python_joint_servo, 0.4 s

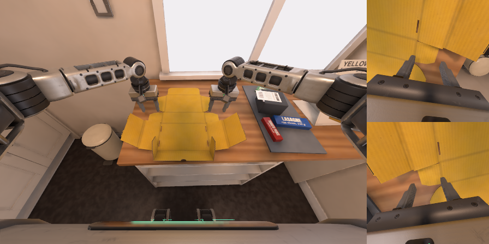R joints 78 30 -91 72 85 -78 42, 532 -164 878, -1 6 -100, 0 100 6, 60. L joints 79 29 -94 72 87 -76 42, 533 160 877, -1 -7 -100, 0 100 -7, 60. Torso joints 441. Base. Head 0 52. Camera 116 0 1307, 62 0 -79, 0 -100 0
right.servo_j([1.359, 0.523, -1.588, 1.251, 1.486, -1.366, 0.730])
right.gripper.move(0.060)
left.servo_j([1.384, 0.513, -1.635, 1.249, 1.517, -1.332, 0.738])
left.gripper.move(0.060)
torso.move(0.441)
base.move(0.000, 0.000, 0.000)
head.move(-0.001, 0.907)

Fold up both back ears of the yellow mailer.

right.servo_j([1.265, 0.463, -1.627, 1.117, 1.454, -1.248, 0.669])
left.servo_j([1.282, 0.455, -1.662, 1.119, 1.477, -1.223, 0.680])
